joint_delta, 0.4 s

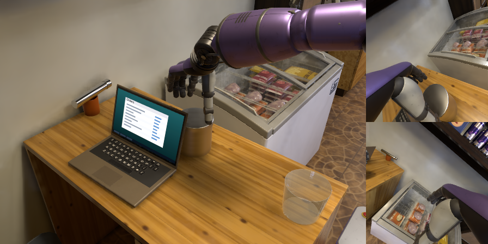R joints 85 9 -55 97 45 -114 64, 767 -1 1331, 0 0 -100, 100 0 0, 168, tips 26 -19 216, 37 182 218, 7 183 219, -22 184 213, -49 181 180. L joints -57 129 32 71 146 -35 -41, 905 631 1106, 2 -1 -100, -88 47 -2, 168, tips 27 18 216, 37 -179 219, 7 -183 219, -22 -182 213, -48 -178 181. Torso joints 576. Camera 245 1473 1765, 54 -62 -57, -76 -65 0

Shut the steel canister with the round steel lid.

R501500501501500500500500t500500500i500500500m500500500r500500500l500500500 L613467467571433455572500t500501500i501497499m500500500r500498500l498498499 T499
